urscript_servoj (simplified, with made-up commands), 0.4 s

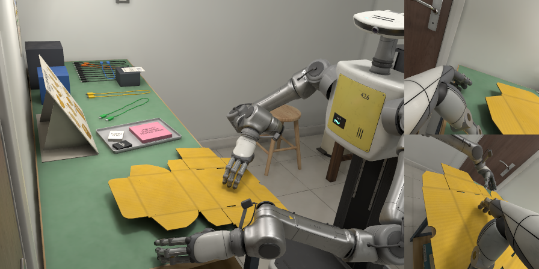R joints 36 37 -52 134 24 -79 34, 527 -38 794, 19 3 -98, 69 71 15, 104, tips 6 -39 114, 25 142 112, 6 142 112, -11 144 108. L joints 37 34 -22 83 51 -35 57, 833 211 829, 32 -80 -51, -95 -28 -14, 104, tips 9 10 133, 25 -112 135, 6 -113 135, -11 -113 131. Torso joints 590. Base. Camera 1116 913 1510, -37 -81 -44, -92 38 7
right: servoj([0.6264, 0.6423, -0.9091, 2.3458, 0.4264, -1.3727, 0.5956])
right: rq_move(0)
right: set_thumb([0.006, -0.039, 0.114])
right: set_index([0.025, 0.142, 0.112])
right: set_middle([0.006, 0.142, 0.112])
right: set_ring([-0.011, 0.144, 0.108])
left: servoj([0.6495, 0.5889, -0.3775, 1.4478, 0.8969, -0.6039, 0.9877])
left: rq_move(0)
left: set_thumb([0.009, 0.010, 0.133])
left: set_index([0.025, -0.112, 0.135])
left: set_middle([0.006, -0.113, 0.135])
left: set_ring([-0.011, -0.113, 0.131])
set_torso([0.590])
set_base([0.000, 0.000, 0.0000])

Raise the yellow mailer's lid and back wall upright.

right: servoj([0.5736, 0.6355, -0.9423, 2.3474, 0.2791, -1.3153, 0.5746])
right: set_thumb([0.006, -0.040, 0.114])
left: servoj([0.6607, 0.5155, -0.3810, 1.4495, 0.7839, -0.6237, 1.0480])
